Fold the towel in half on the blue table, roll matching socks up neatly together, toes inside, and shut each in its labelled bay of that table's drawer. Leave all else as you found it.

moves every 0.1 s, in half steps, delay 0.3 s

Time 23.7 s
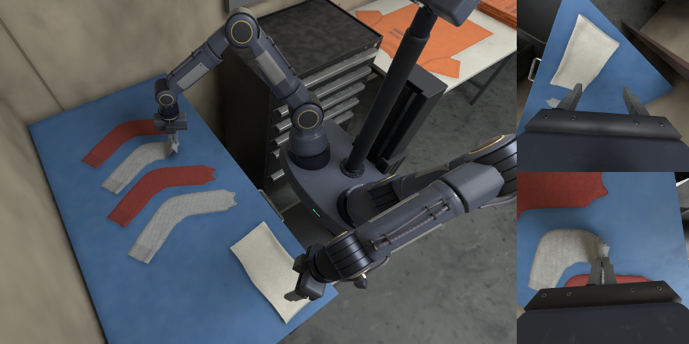C556 R421724434488599489598513516004e493624460 L522693301458590505480496402076e612610331

R442356447470490530500 L454440522591434518500
R442354447471488529500 L455444528595436513500
R449362444474484528500 L457450531596442507500
R456374437477480528500 L461454536601446503500
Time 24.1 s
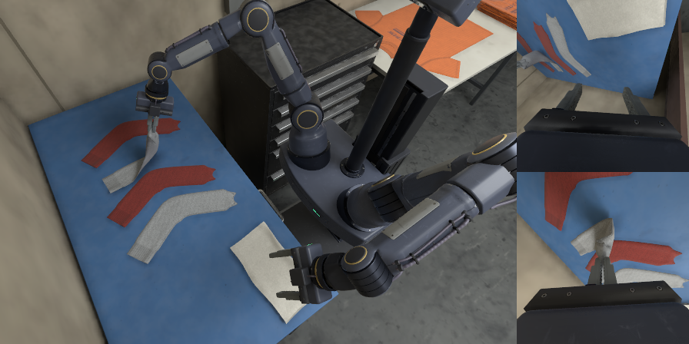C556 R410698424468590471592537513004e500620462 L512680301435574519524543413076e612610331

R467396420479478524500 L463456538605450498500
R479420402481476521500 L464458539607452495500
R496450384486474517500 L465462537609458492500
R509472369490472515500 L468464536610462490500
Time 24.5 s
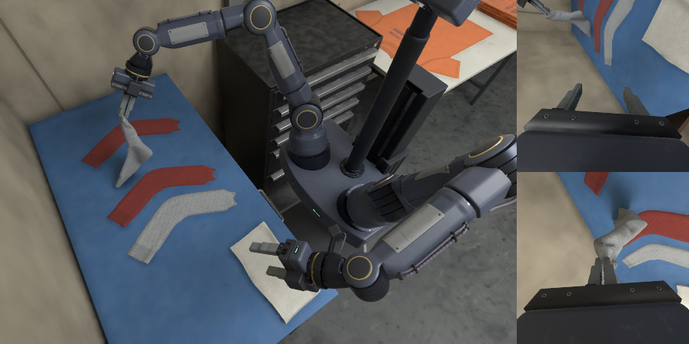C556 R399670413456575451581556514004e500620463 L503669307420552531546585477076e610610330

R516488361493470514500 L470466533609466489500
R521496355493468514500 L470466533612468488500
R522498353493468514500 L473470530614474488500
R523502359493470514500 L475472527614480488500
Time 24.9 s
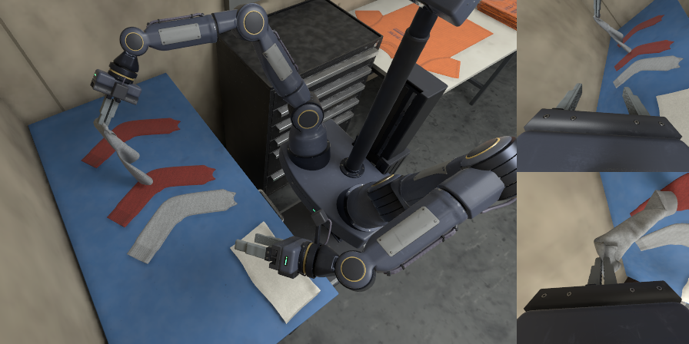C556 R397658390458564436570568522004e494623459 L496662315412530537547569555076e608610329

R525510377495476511500 L476472522614484488500
R526524404497480508500 L477474520613486489500
R529542440501488503500 L479476520616490489500
R530560474506496499500 L480480515614496488500
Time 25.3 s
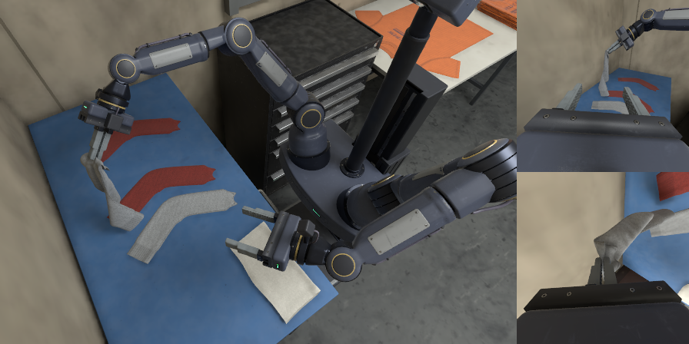C556 R400658360468558425557575533004e484629448 L489656321407509535535501594076e606610328

R535580509511504495500 L483482515614500488500
R539592536513512492500 L483484510614504488500
R544602556518520488500 L483488510617508484500
R549600560519526486500 L484492509612510484500
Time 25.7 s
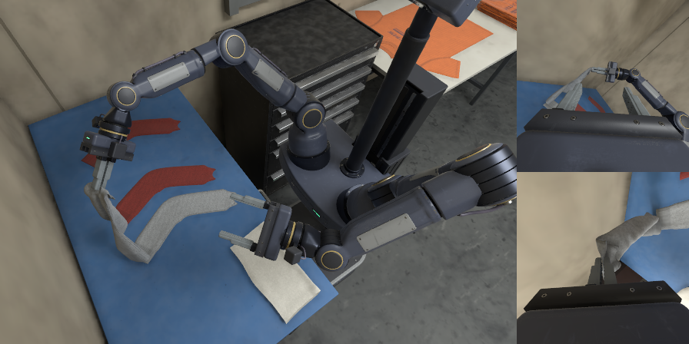C556 R406667346474558423552576539004e481632443 L484651325405492529526429566076e602611326

R557602562523530484500 L486496507613512482500
R565604565527534482500 L486498507613514482500
R570598564528536483500 L487500508606514482500
R578596562529538481500 L488500507595514484500
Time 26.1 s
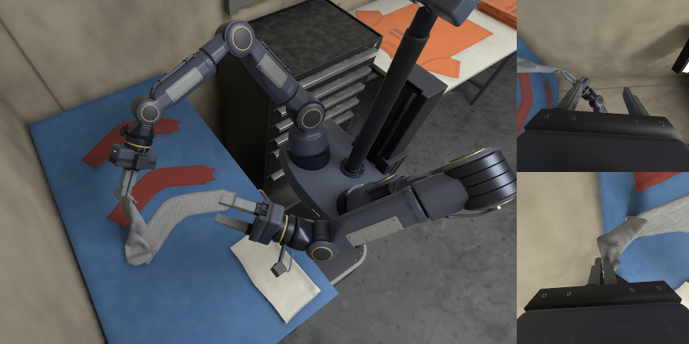C556 R415690356468569435565566539004e489625447 L480649327404481521515403482076e597612324

R586590558532536481500 L492500504571510488500
R595590552533532479500 L495500504549506492500
R601584544536528476500 L499498504524502497500
R601580539535524470500
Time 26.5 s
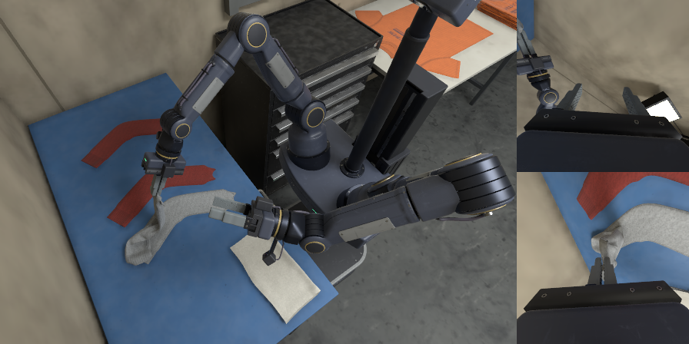C556 R430710369465584459581549531004e498618438 L477649328403479515501438421076e595612322

R591572530530520467500e499510441
R581570523526516465500 L502500501
R562556515520510467500
R544544510513506473500
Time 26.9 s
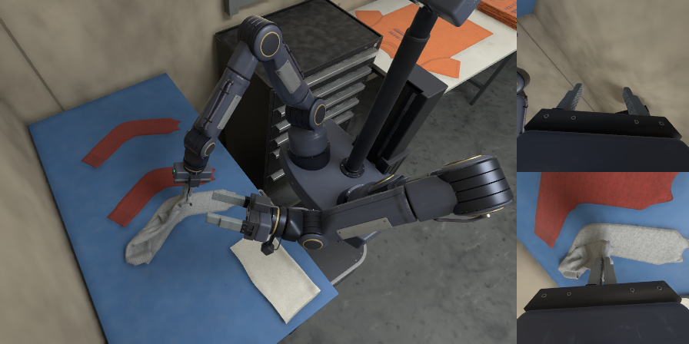C556 R447725377473595483592530525004e502616429 L476649328403480514498451413076e595613322

R524532507506504480500
R512522503503500488540
R502512501502500494540
R498506499499500497540
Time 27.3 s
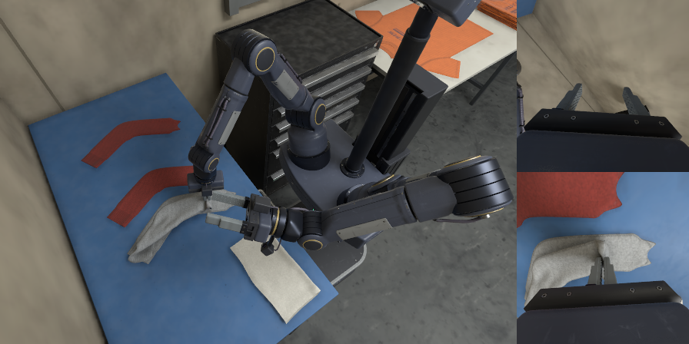C556 R460737380494600499598506519004e498620421 L476649328403480514498451413076e595612322

R498502499500500500540
R500500500500500500540
R502500501500500500528
hold
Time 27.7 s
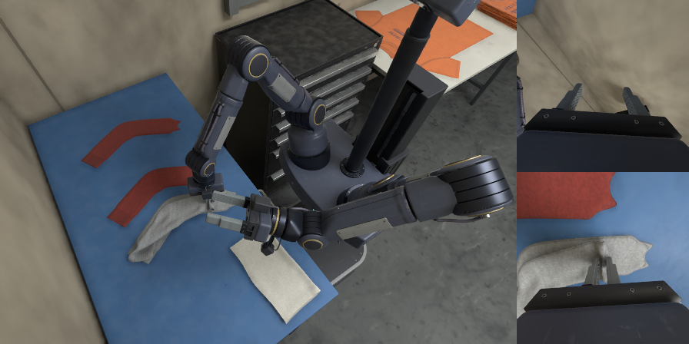C556 R461741380500600500598500519027e495623419 L476649328403480514498451413076e595612322

hold
hold
hold
R501502503499500502500
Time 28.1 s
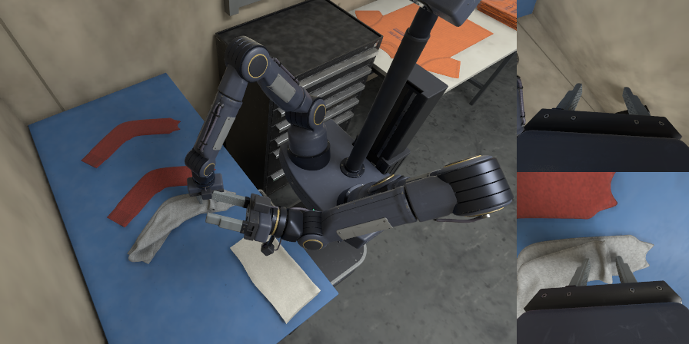C556 R461741380500600500598499519061e495623419 L476649328403480514498451413076e595612322

R501506503
R499512502499500504500
R499516502499500504500
R501516503499500504500
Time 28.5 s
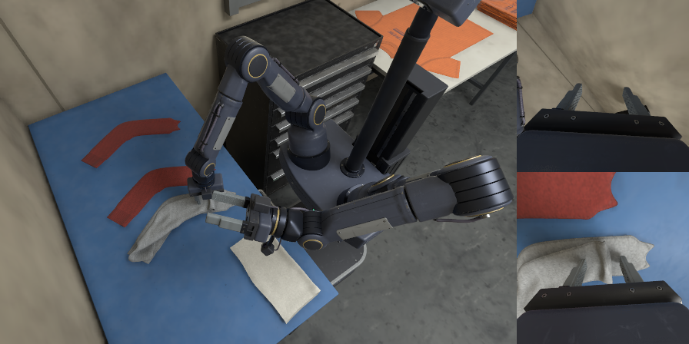C556 R461742381500600500598500519062e495623419 L476649328403480514498451413076e595612322

R499512502501500503460
R499512502500500500460
R500512500500500500460
hold
